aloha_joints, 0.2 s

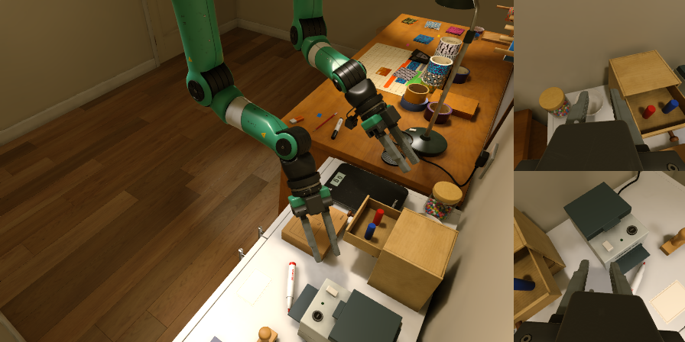R joints 2 0 86 -18 -48 46, 407 -270 133, 60 -26 -76, -58 -80 -18, 30. L joints -34 8 87 -29 -48 38, 456 -4 228, 80 -11 -58, -12 -99 2, 31. Torso joints 559. Base. Camera 539 -670 752, -45 56 -69, 78 62 0
[-0.597, 0.148, 1.522, -0.504, -0.840, 0.658, 0.39, 0.033, -0.008, 1.495, -0.322, -0.844, 0.795, 0.38, 0.559, 0.000, 0.000, 0.000]

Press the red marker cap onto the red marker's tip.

[-0.747, 0.191, 1.391, -0.600, -0.823, 0.830, 0.39, 0.060, -0.055, 1.433, -0.342, -0.861, 0.976, 0.38, 0.559, 0.000, 0.000, 0.000]
